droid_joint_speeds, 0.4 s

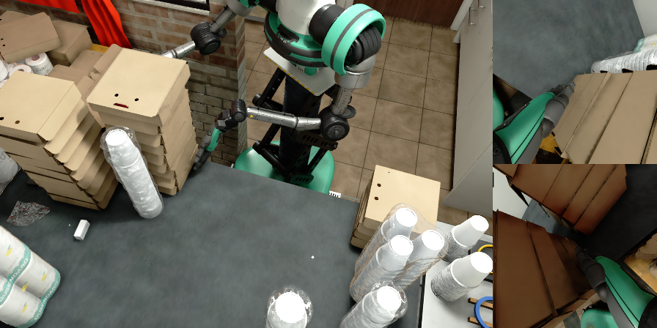R joints 34 22 -2 59 71 -85 34, 549 -203 110, -27 93 -26, 74 3 -67, 30, tips 55 104 75, 27 143 97, 4 153 102, -18 145 98, -40 123 85. L joints 10 8 -38 108 -1 -62 149, 489 -58 124, 59 -78 -23, -32 -48 82, 29, tips 55 -104 75, 26 -143 97, 4 -153 102, -18 -144 98, -40 -123 85. Torso joints 317. Base. Camera 842 705 1192, -35 -43 -83, -76 65 -2

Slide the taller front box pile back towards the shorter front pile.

[0.01, -0.03, -0.02, -0.02, -0.02, 0.03, 0.00, 0.69, 0.000, 0.000, 0.000, 0.000, 0.000, 0.000, 0.000, 0.000, 0.000, 0.000, 0.000, 0.000, 0.000, 0.000, 0.000, 0.03, -0.06, -0.02, -0.08, -0.03, 0.02, 0.01, 0.69, 0.000, 0.000, 0.000, 0.000, 0.000, 0.000, 0.000, 0.000, 0.000, 0.000, 0.000, 0.000, 0.000, 0.000, 0.000, 0.000, 0.000, 0.000, 0.000]
